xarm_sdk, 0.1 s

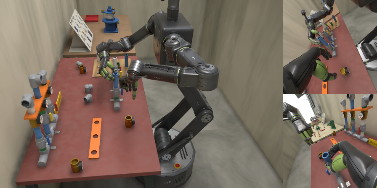R 352 112 983, -64 52 -57, 62 78 3, 20, tips 15 29 124, 23 65 126, 6 63 125, -10 43 56, -22 42 51. L 268 306 999, -1 0 -100, -30 95 0, 57, tips 15 -11 124, 24 -82 126, 6 -83 125, -10 -40 66, -21 -39 59. Base. Camera 331 1327 1702, -9 -82 -57, -100 10 2
right.set_servo_cartesian([351.6, 111.9, 982.6, 177.4, -55.5, 143.9])
right.set_gripper_position(180)
right.move_thumb(15.0, 28.8, 124.1)
right.move_index(23.2, 64.8, 125.6)
right.move_middle(5.8, 63.4, 124.9)
right.move_ring(-10.4, 43.2, 55.7)
right.move_little(-22.2, 42.0, 51.1)
left.set_servo_cartesian([268.5, 305.6, 999.5, -180.0, -0.6, -162.3])
left.set_gripper_position(503)
left.move_thumb(14.8, -10.6, 124.3)
left.move_index(23.9, -82.3, 125.6)
left.move_middle(6.4, -82.6, 125.2)
left.move_ring(-10.2, -40.1, 65.8)
left.move_little(-21.0, -38.6, 59.1)
base.move(0.0, 0.0, 0.0)

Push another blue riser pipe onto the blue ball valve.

right.set_servo_cartesian([352.2, 111.5, 977.5, 177.4, -55.5, 143.8])
right.set_gripper_position(50)
right.move_thumb(16.4, 39.8, 121.8)
right.move_index(22.5, 58.5, 123.5)
right.move_middle(5.6, 60.2, 123.8)
right.move_ring(-10.6, 43.5, 55.4)
right.move_little(-21.8, 42.0, 51.2)
left.set_servo_cartesian([268.4, 305.7, 999.5, -180.0, -0.6, -162.3])
left.set_gripper_position(504)
left.move_thumb(14.9, -10.5, 124.3)
left.move_index(23.9, -82.5, 125.6)
left.move_middle(6.4, -83.1, 125.2)
left.move_ring(-10.2, -39.9, 65.6)
left.move_little(-20.6, -38.6, 59.3)
base.move(-0.1, 0.0, 0.0)
